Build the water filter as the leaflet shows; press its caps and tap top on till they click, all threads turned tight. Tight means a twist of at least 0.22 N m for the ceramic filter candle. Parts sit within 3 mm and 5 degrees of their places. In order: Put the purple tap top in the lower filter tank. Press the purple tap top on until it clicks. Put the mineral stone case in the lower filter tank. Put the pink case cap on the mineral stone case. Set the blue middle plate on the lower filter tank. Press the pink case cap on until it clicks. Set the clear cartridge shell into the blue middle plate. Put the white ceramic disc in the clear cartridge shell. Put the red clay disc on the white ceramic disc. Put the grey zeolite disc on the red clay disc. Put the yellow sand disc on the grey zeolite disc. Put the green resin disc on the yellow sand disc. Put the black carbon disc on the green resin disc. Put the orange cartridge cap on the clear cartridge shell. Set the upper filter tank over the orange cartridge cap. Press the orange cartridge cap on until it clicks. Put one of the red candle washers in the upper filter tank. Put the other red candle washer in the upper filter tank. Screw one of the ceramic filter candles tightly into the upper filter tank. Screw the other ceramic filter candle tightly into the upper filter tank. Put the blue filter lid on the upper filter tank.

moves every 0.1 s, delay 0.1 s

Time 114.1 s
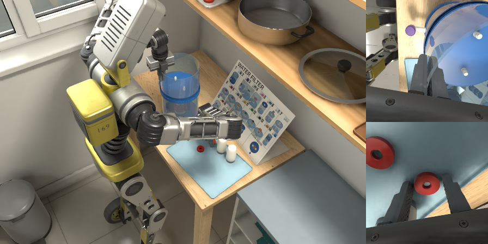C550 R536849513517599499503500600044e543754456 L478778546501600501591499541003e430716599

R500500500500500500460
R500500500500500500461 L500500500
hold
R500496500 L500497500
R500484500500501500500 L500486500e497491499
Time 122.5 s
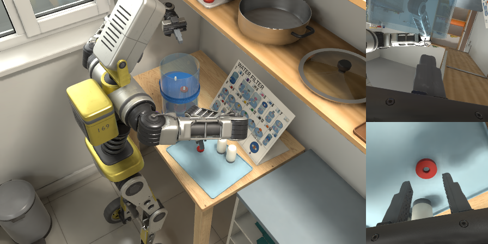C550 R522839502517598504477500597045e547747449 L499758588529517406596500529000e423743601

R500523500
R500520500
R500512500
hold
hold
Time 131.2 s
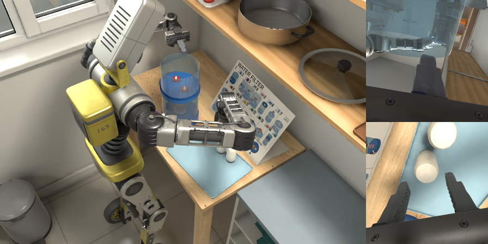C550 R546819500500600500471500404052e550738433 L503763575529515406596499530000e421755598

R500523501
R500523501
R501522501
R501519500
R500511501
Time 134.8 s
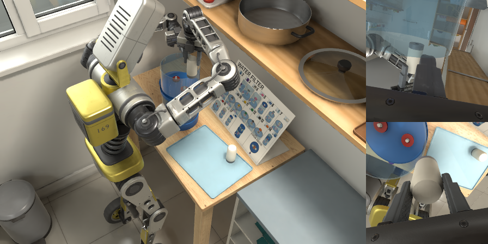C550 R509743535500600499596500472043e535702470 L503763575529515406596499530000e421755598

R488536529501482500500
R494541518500485500500
R498537510500489501500
R500527505501493501500
R501515502
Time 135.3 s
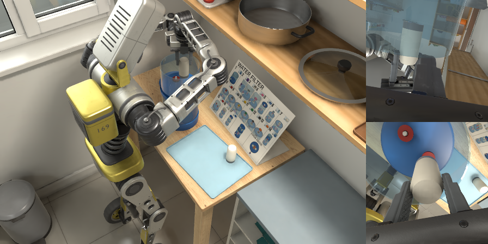C550 R503760549500600500600500503043e530712483 L503763575529515406596499530000e421755598

R501506501
hold
R501500501499500500500
hold
hold
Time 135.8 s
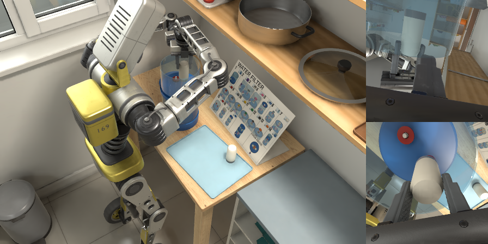C550 R502763549500600500600500506043e530714483 L503763575529515406596499530000e421755598

R502511496
R503520493
R502519494
R502514497
R501512499
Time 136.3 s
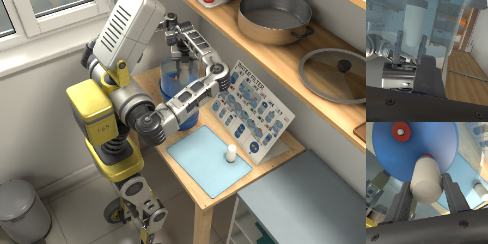C550 R503770547500600500600500506043e532717481 L503763575529515406596499530000e421755598

R501511500500500500500
R501511501
R501511501
R500507501
hold
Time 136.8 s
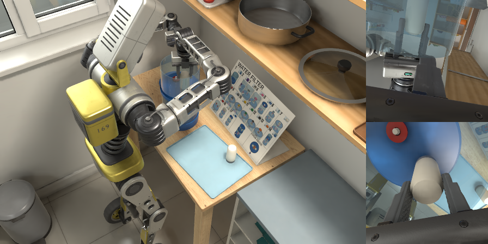C550 R503776547500600500600500506043e533720481 L503763575529515406596499530000e421755598

hold
R500503501500506500504
R500503501500515500500
R500503501500531500500e499495500
R500503501500545500500
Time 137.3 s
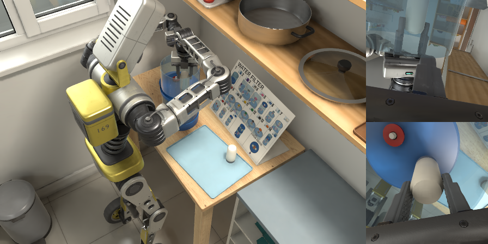C550 R503776547500600500599500489043e533720481 L503763575529515406596499530000e421755598

R500503501500551500500
R500503501500553500500
R500503501500553500500
R500503501500553500500
R500503501500553500500
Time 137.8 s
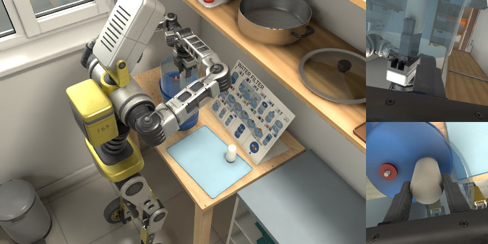C550 R503776547500600500547500412043e532717481 L503763575529515406596499530000e421755598

R500503501500553500500e497490500
R500503501500553500500
R499503501500553500500
R499503501500553500500
R499503501500553500500
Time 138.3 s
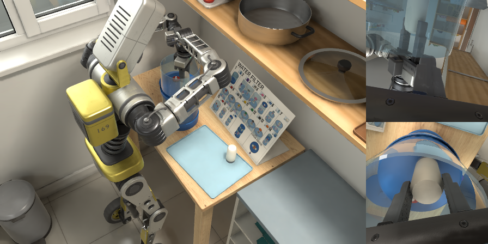C550 R503776547500600500451500413043e531712481 L503763575529515406596499530000e421755598

R499503501500553500500
R499503501500553500500
R499503501500553500500
R499503501500553500500
R499503501500553500500
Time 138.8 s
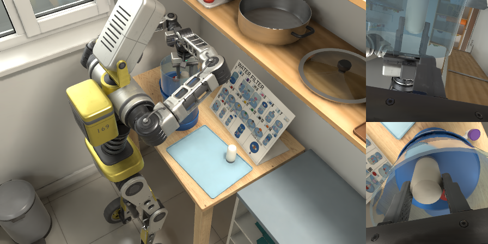C550 R503776547500600500400500495043e530709481 L503763575529515406596499530000e421755598

R499503501500552500500e493488502
R499503501500552500500
R499503501500553500500
R499503501500553500500
R499503501500551500500
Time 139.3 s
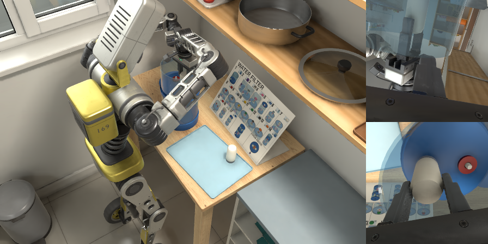C550 R503776547500600500442500581043e527703481 L503763575529515406596499530000e421755598

R499503501500542500500
R499503501500532500500
R499502501500521500500
R499502501500513500500
R500502501499508501500
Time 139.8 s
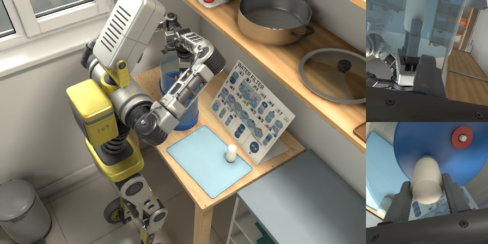C550 R503776547500600500499500600044e524699482 L503763575529515406596499530000e421755598

hold
hold
R501503501500501500510
R501503501500501500509
hold
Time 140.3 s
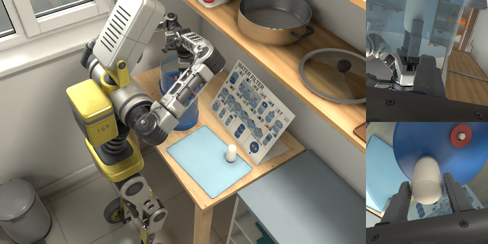C550 R503777547500600500503500600053e524699482 L503763575529515406596498530000e421755598

hold
R500498501
R500485501
R502471500500499500500
R506461493500494500500
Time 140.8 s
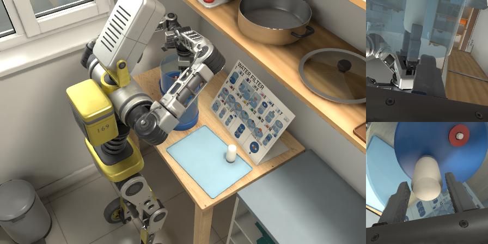C550 R503772547500600500503500600052e524698481 L503763575529515406596499530000e421755598

R510460483500487500500
R519474470500480500500
R527493460499475500500
R531510457499472500500
R530520459499470500500e525511459
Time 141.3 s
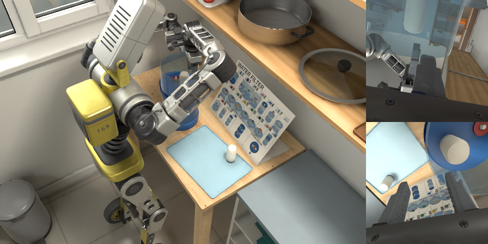C550 R513759531500600500469500595052e531691466 L503763575529515406596499530000e421755598

R530528463499468500500e523516463
R530533467500467500500e521522467
R529538471500466500500
R529540475499465500500
R528542478499465500500
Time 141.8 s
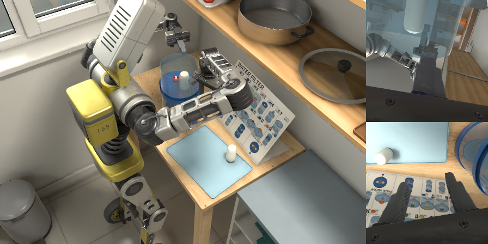C550 R529777512500600500419500559052e543702445 L503763575529515406596499530000e421755598

R528544479500465500500
R528544479500466500500
R528543478500467500500e505521483
R527542478500469500500e504521482
R527541477500472500500e503522483
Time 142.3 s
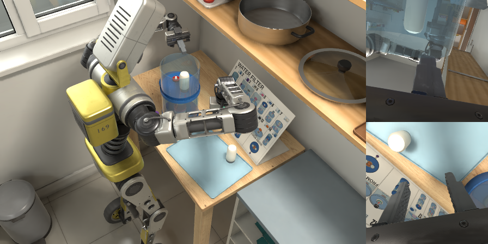C550 R544801499500600500400500498052e549717434 L503763575529515406596499530000e421755598

R525538477500476500500
R522532479500481499500
R517524484500487499500
R511515490500493500500
R506507495500497500500
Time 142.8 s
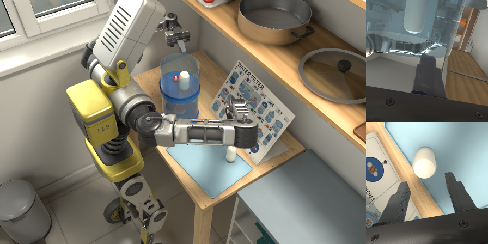C550 R555818488500600500407500463052e550727426 L503763575529515406596499530000e421755598

hold
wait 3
R500501501
R500501502
hold
hold
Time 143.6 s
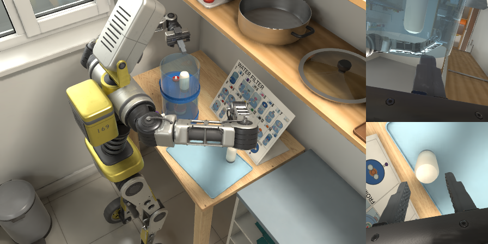C550 R556819487500600500408500461052e550728426 L503763575529515406596499530000e421755598

hold
R501510501
R501519501
R500523500
R500523501
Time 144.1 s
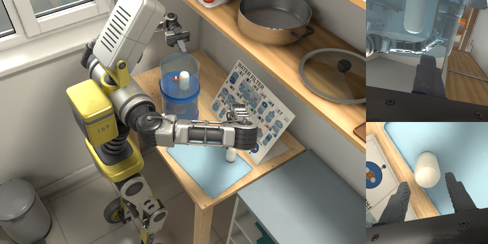C550 R556824488500600500408500461052e550730427 L503763575529515406596499530000e421755598

R500522501
R501519501
R500511501
R501504500
hold
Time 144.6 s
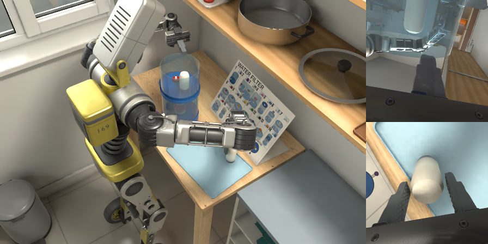C550 R556833488500600500408500461052e550736430 L503763575529515406596499530000e421755598

hold
R500500501500500500460
R500500501500500500460
R500500501499500500460
R500500501499500500490
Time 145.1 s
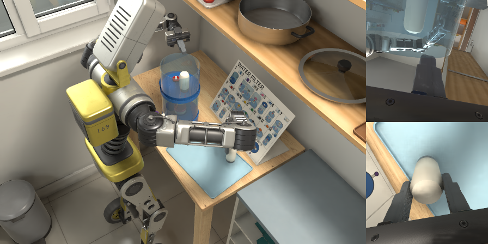C550 R556833488500600500408500461043e550736430 L503763575529515406596499530000e421755598

R501498501500499500490
R501486501500497500490
R499472501500495501500
R496459503500489501500
R491451506500483500500
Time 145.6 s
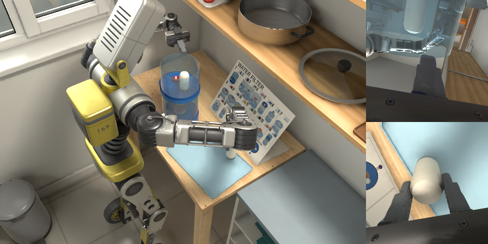C550 R556825488500600500411500455043e550732428 L503763575529515406596499530000e421755598

R487448509500479500500
R485450510499476500500
R483451513499475500500
R480452515500474501500e497477506
R478454517500472501500e497478509
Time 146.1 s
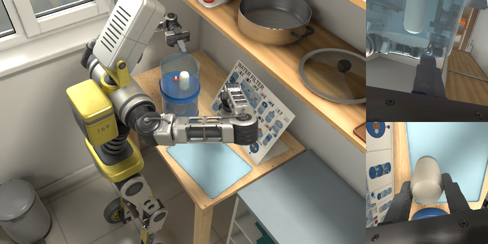C550 R547796493500600500438500421043e549720425 L503763575529515406596499530000e421755598

R477455519500471500500e496478515
R476457521500470500500
R476458523500469500500
R476459525499469500500
R475460527499468501500
